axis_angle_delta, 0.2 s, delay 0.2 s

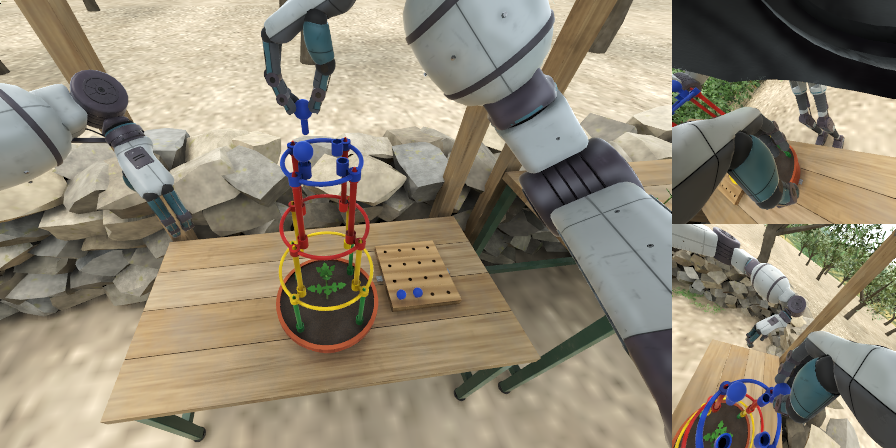R 602 86 724, -1 0 -100, 20 98 0, 19, tips 22 37 153, 34 75 155, 9 78 155. L 546 394 482, -2 -1 -100, 60 80 -2, 56, tips 22 -19 153, 33 -96 154, 9 -96 154. Head 3 46. Camera 136 5 908, 70 4 -72, 5 -100 0

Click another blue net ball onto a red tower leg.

right position: -0.4 0.7 -0.3; rotation: 1.00 -0.03 0.06 0.4; gripper: 0.3; thumb: 0.2 2.3 -0.7; index: -0.2 -1.1 -0.4; middle: 0.0 -1.4 -0.6
left position: 0.0 -0.1 0.0; gripper: 5.6; thumb: 0.0 0.0 0.0; index: 0.0 0.0 0.0; middle: 0.0 0.0 0.0
